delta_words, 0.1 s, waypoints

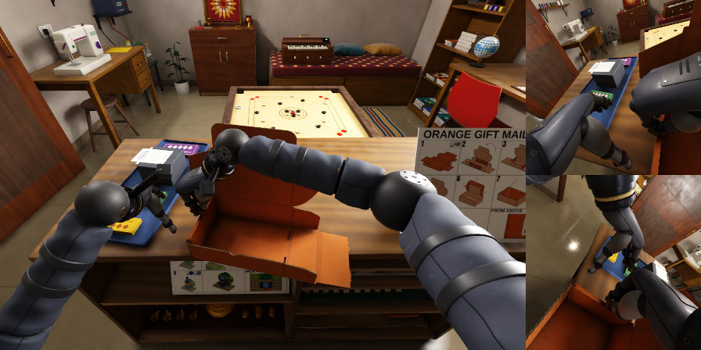R -164 459 408, 0 100 0, -98 0 21, 0, tips 15 42 124, 21 50 126, 4 50 125, -13 51 122, -27 53 109. L -242 455 399, 28 94 20, 52 3 -86, 96, tips 15 12 123, 21 -106 124, 4 -106 125, -13 -107 122, -28 -104 102. Base. Head 0 40. Camera 555, 0 64 77, 100 0 0

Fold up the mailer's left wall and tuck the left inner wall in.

R up 2 near 2t500502500i499499500m501499500r500500500l500500500 L right 0t499500500i500500500m500500500l500500500 B500500500 E497500
